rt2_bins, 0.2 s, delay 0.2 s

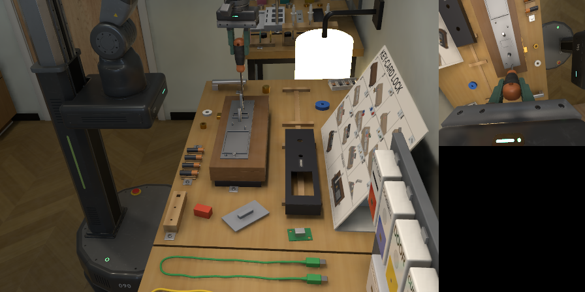R 460 -73 239, 0 0 -100, -99 16 0, 31. Camera 584 -1263 721, -14 81 -56, 99 12 -8

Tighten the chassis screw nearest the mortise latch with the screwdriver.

0 128 128 128 127 128 40 205
